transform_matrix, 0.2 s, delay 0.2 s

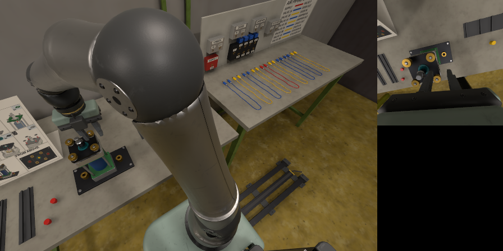R 439 211 231, 0 0 -100, -13 -99 -1, 34. Base. Camera -3 110 679, 53 -33 -78, -53 -85 0
matrix: 0.992 -0.130 0.002 0.439 -0.130 -0.992 0.005 0.211 0.002 -0.005 -1.000 0.231; gripper: 0.034
base: 0.000 0.000 0.000

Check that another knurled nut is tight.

matrix: 0.700 0.715 0.001 0.413 0.715 -0.700 0.008 0.227 0.007 -0.005 -1.000 0.221
